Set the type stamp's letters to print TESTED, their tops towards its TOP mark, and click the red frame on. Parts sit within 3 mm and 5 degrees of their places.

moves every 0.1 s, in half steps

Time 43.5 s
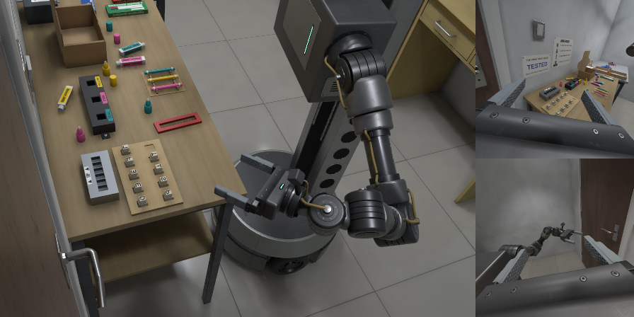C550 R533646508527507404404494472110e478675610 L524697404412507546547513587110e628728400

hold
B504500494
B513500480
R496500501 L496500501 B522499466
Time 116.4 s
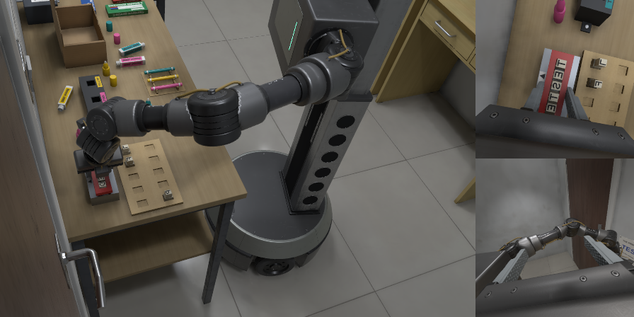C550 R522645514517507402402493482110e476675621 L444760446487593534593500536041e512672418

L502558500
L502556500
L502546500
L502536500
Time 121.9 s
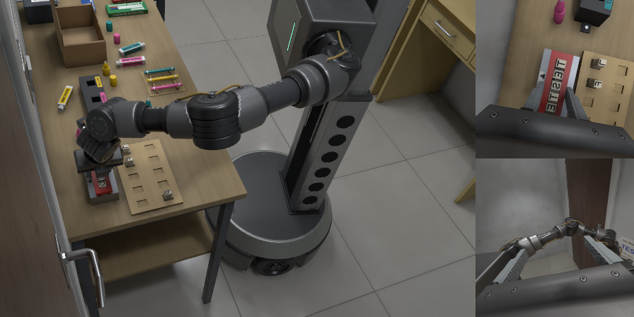C550 R520645514517507402402494482110e476675621 L444760446486593534593500536041e514671417

hold
L502496500
hold
hold
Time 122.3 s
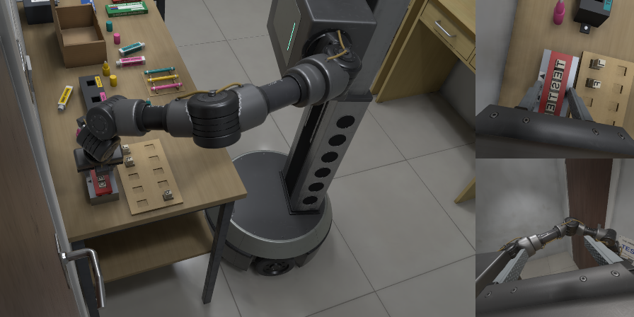C550 R520645514517507402402494482110e476675621 L444759446486593533593501536052e514671417

L500496500500500498508
L502484500
L506466499
L513446495
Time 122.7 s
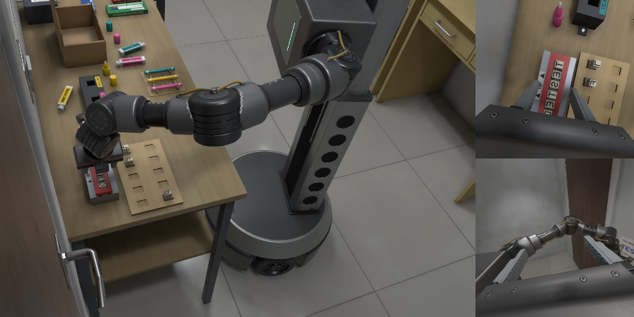C550 R520646514517507402402494482110e476675621 L445754446487593534593500536060e514669417

L521428488500500500505
L531416480
L535414477
L538416473
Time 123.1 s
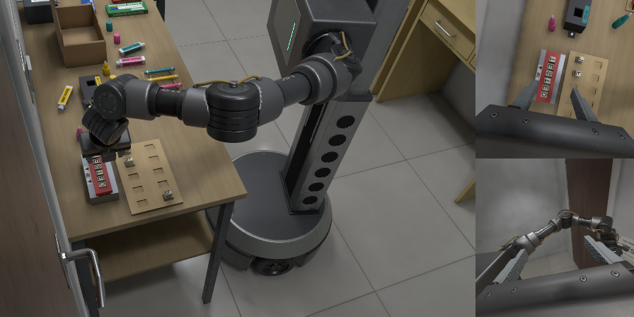C550 R520645514517507402402494482110e476675621 L451738442487593533593500536065e521659411

L534428476
L524448483
L514470491
hold
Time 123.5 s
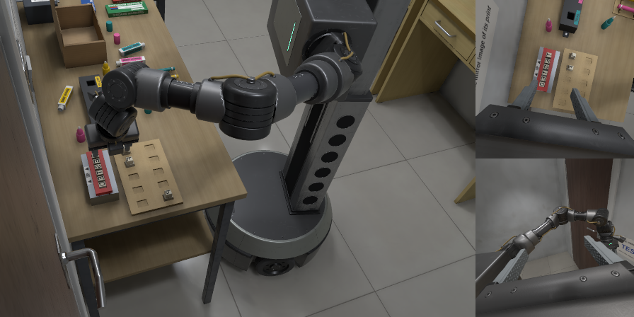C550 R520645514517507402402494482110e476675621 L455728438487593534593500536065e527653408

hold
hold
hold
hold
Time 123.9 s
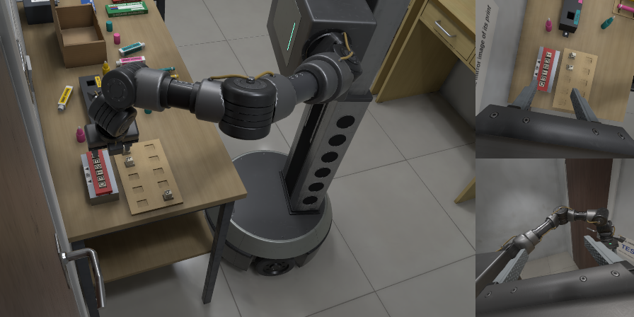C550 R520646514517507402402494482110e476675621 L455728438487593533593500536065e527652408

hold
hold
hold
hold
